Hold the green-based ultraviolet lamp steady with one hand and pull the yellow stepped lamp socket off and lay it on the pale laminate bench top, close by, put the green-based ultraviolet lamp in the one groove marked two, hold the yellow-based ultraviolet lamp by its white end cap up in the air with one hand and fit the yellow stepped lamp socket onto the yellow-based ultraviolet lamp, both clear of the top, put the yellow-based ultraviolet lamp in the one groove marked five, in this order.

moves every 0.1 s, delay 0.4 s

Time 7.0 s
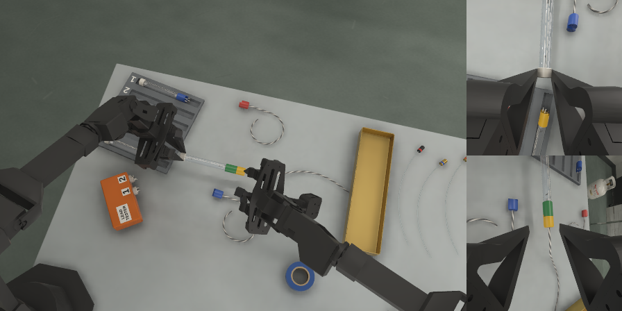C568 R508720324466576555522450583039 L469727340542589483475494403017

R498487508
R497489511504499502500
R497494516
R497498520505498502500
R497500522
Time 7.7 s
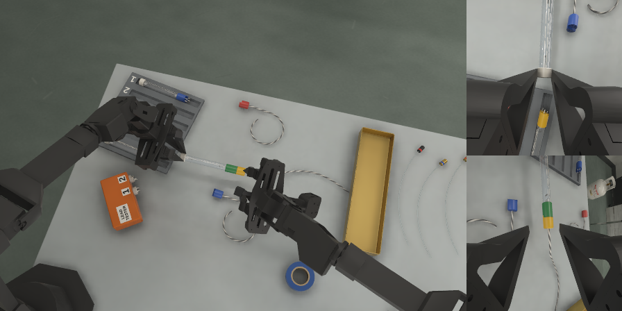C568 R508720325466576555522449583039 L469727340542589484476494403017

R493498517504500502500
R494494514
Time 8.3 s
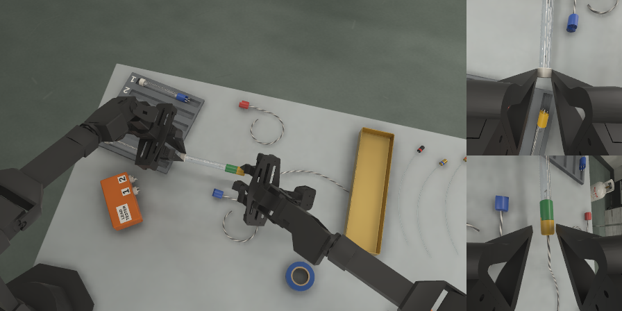C568 R507727331465575556520447583030 L469727340542589484476494403017

hold
R499484507503500502469
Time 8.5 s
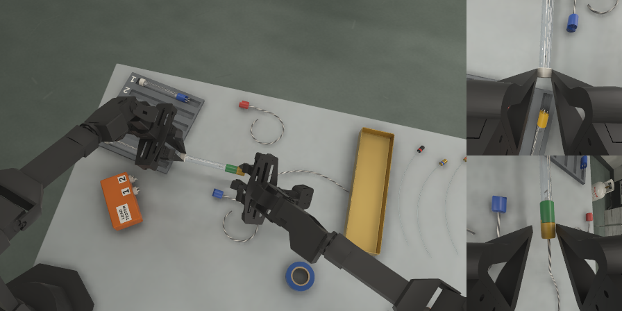C568 R506729331466575557520447582030 L469727340542589484476494403017

hold
hold
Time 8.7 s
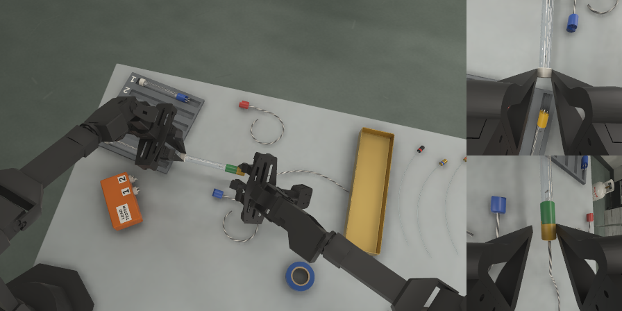C568 R506729332466575557520447582030 L469727340542589484476494403017

R497484505
hold
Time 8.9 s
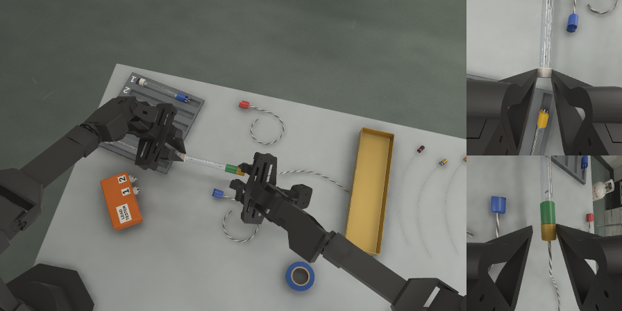C568 R506729332466575557520447582029 L469727340542589484476494403017

hold
R500479506503500503500 L501485504503499498500
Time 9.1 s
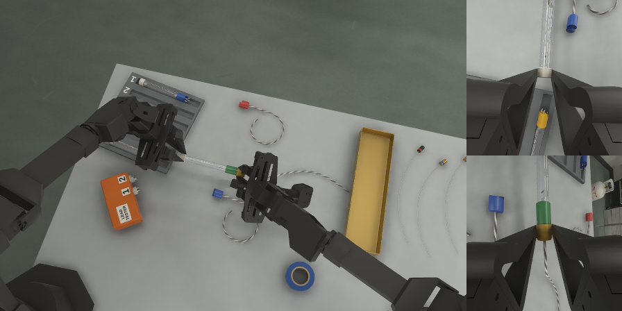C568 R506729332466575557520447582018 L469727340542589484476493403017

R503474508 L498485506
R508474509503501503500 L495486509503498499500
R514475511503502503500 L492486511503497499500
R519476514503503502500 L490487513
R524477517503504501500 L487487516504496500500
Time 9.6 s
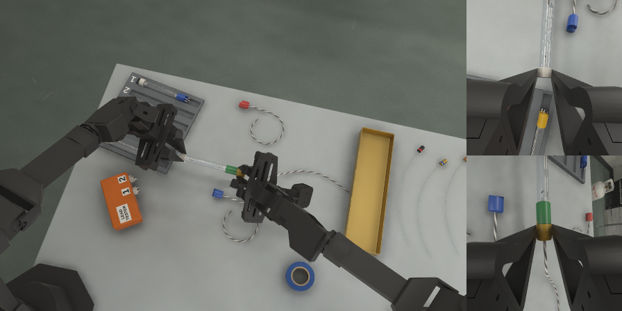C568 R506729332466575557520447582018 L469727340542589484476493403017

R529479520502506501500 L483488519
R534480523502506500500 L480489522505495501500
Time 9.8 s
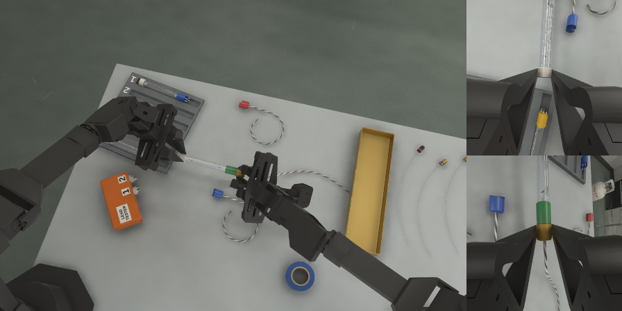C568 R506729332465575556520447582018 L469727339542589483476493403017

R536481525502507500500 L477489524505494502500
R537482527 L474489526
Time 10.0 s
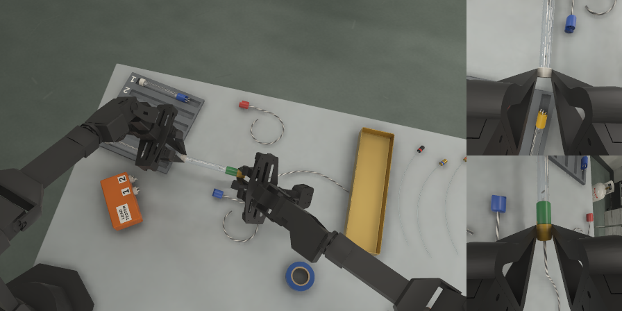C568 R506729332465575556520447582018 L470727339542589483475493403017

R537483528
L472490526
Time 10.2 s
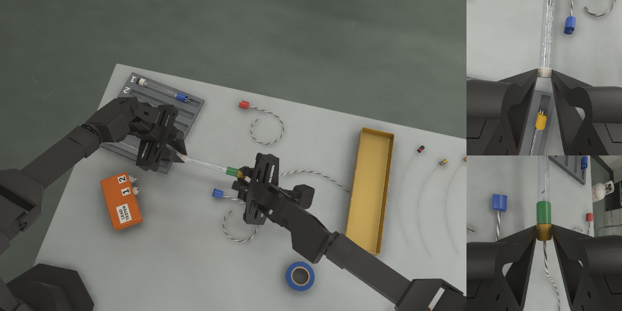C568 R507729331465575556520447582018 L470727339542589482475493403017

hold
R536484528501508499500
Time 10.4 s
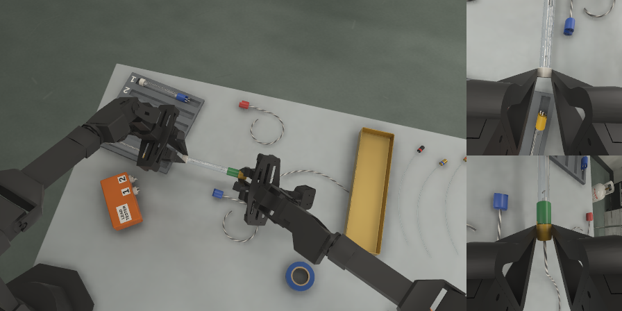C568 R507729331465574557519447582018 L471726339542589482475493403017

hold
hold
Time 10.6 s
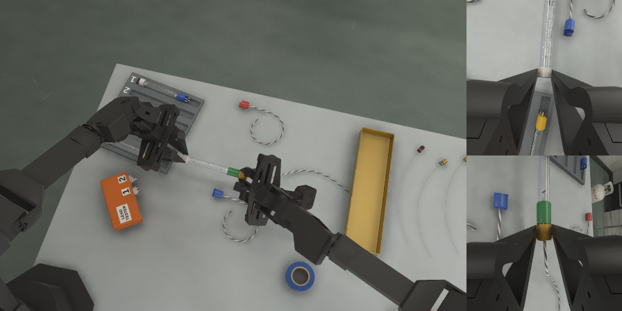C568 R507728331464574557519446582018 L471726339542589482475493404017

R536485529 L470492526
R537485530 L469492526
R539486531 L467493527505493503500
R540487533500509499500 L465493528
R542487534 L464494529
R544488535500510498500 L462494530505492503500
R546488536 L461494531
R547489537 L460495532
R548490538 L459495532505491504500
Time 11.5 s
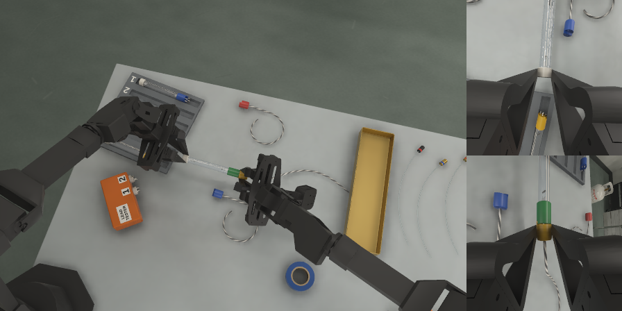C568 R507728331464574557519446582018 L471726339542589482475493404017

R548490537501510498500
L478492519
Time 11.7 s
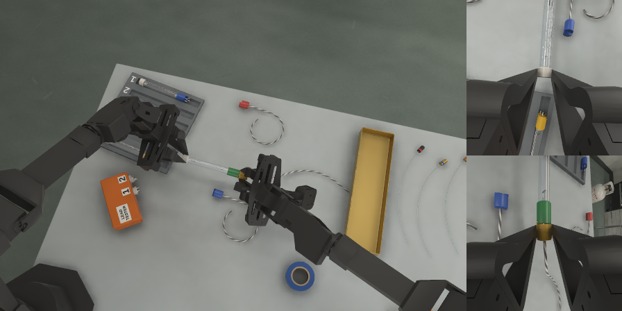C568 R507728331464574556520447582018 L471726339542589482475493404017

hold
hold
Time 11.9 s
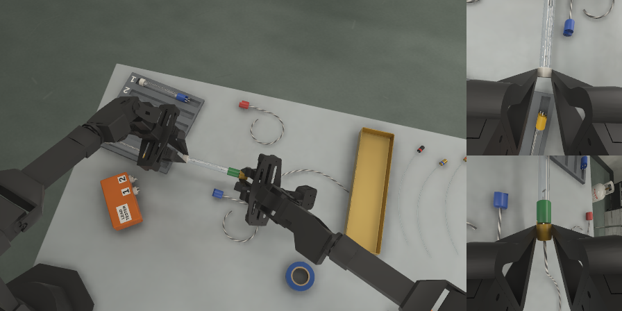C568 R508728331465575556520447582018 L471726339541589482475493404017

R493481498
hold
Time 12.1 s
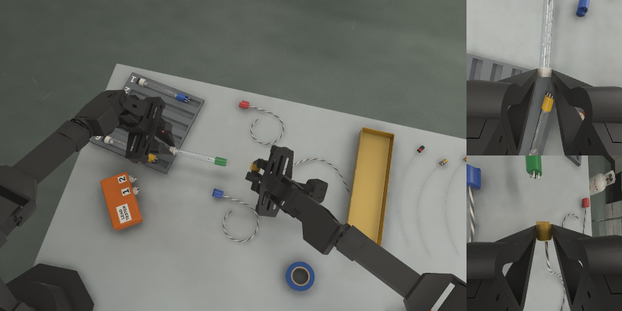C568 R518730338471576558524448582018 L461727346539591487482494402017

hold
R495483501501500503500 L501490507503501498500
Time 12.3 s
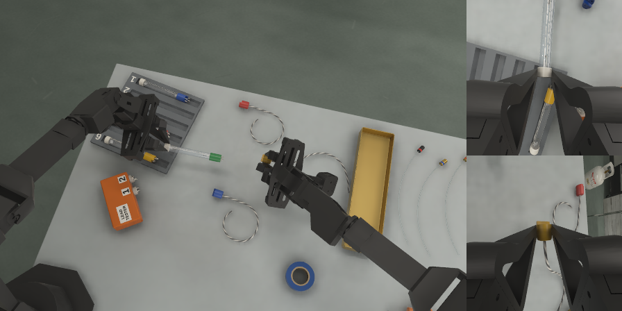C568 R522731341473577558526447581018 L460727346539591487483494402017

R494486501498501504500 L497490514
R492489498493501505500 L490489527504503497500
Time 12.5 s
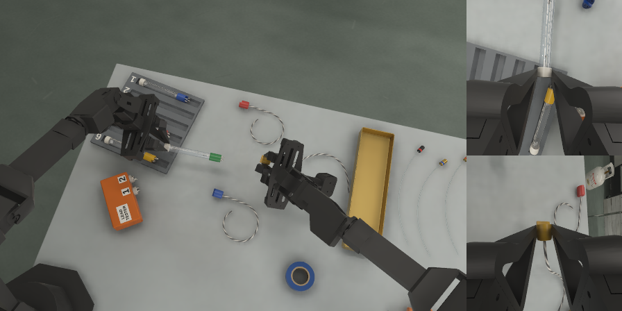C568 R521731340473577558525447581018 L459727346539591487483494402017

R489490496489502507500 L482489541505504496500
R488493493485503509500 L475488552506506495500
R487493491482504511500 L472487557506507495500
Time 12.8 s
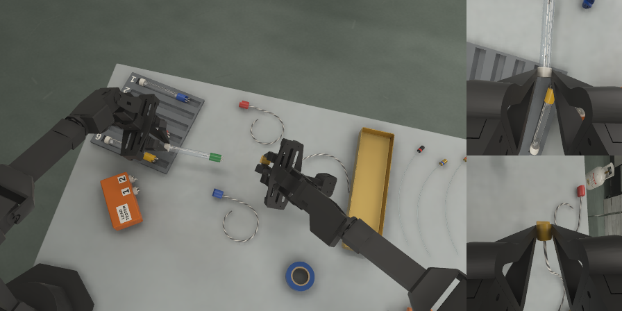C568 R521731340473577558525448581018 L459727346539591487482494402017

R486493490481504511500 L470486560506508495500
R485493489481504511500 L468485562506508495500
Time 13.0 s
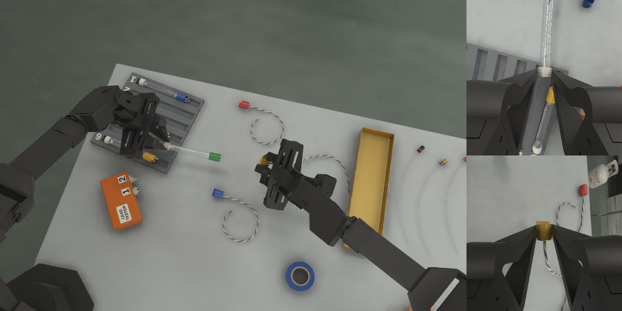C568 R520731339472579555526451583018 L459727348539591487480495402017

R485493489481503511500 L467486563507508495500
R485494489483503511500 L467486562507508495500
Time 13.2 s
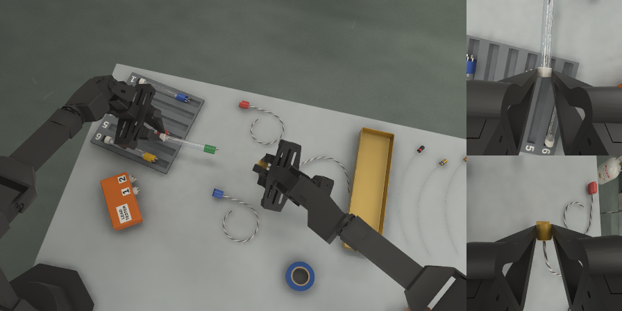C568 R519732337470582549529459587018 L456726354540591488477497403017

R488495493487503509500 L470489556506507495500
R491496498492502507500 L476492547505507496500
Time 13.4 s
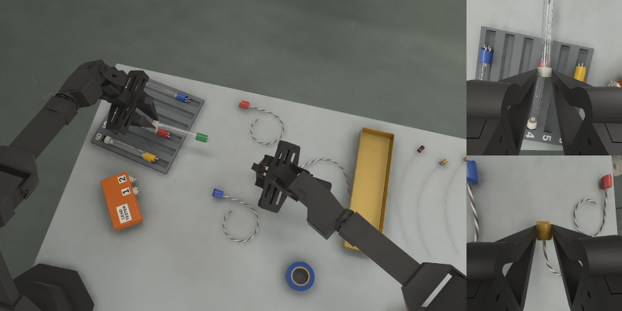C568 R517734334467586540532471590018 L451726363541590487472499404017

R494499501 L482499533
R498503503499501503500 L489505521502503499500
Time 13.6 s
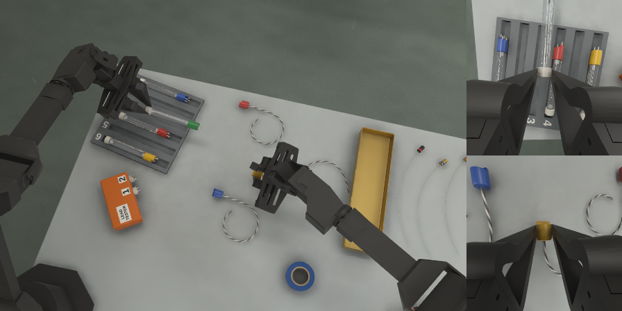C568 R515735332464588530535483592018 L447725372543589487467502405017

R499502504 L495507512502502500500
R501502504 L500504508
